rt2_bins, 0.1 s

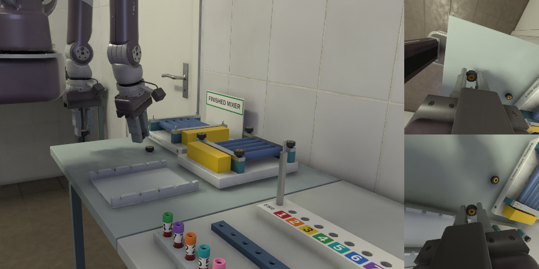R 353 29 82, 23 16 -96, 78 56 28, 25. L 249 204 64, 1 0 -100, 100 9 1, 25. Base. Camera -9 -871 339, 51 82 -25, 85 -52 3

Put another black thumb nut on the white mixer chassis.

0 142 134 132 124 130 140 255 134 131 131 128 128 153 255 128 128 128
